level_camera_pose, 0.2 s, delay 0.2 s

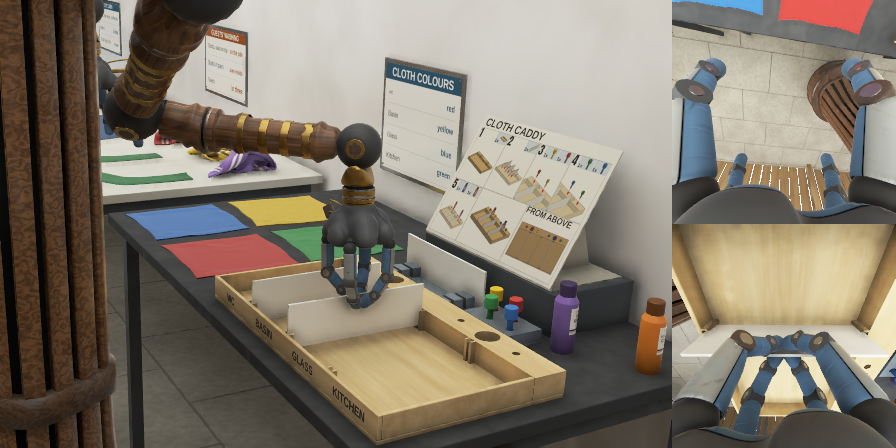R 61 609 1556, 3 100 -7, 96 -5 -27, 6, tips 0 -13 176, 11 -2 177, -1 12 176, -12 1 176. L -531 412 1982, 0 100 0, 99 0 -14, 195, tips 0 110 179, 110 0 179, 0 -110 179, -110 0 179. Base. Camera 1521, 1 29 96, 100 -3 0
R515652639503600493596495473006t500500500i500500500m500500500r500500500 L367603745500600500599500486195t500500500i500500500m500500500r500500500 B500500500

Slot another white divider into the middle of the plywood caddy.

R515655639503600493596495473000t497518487i479516485m506480487r520486486
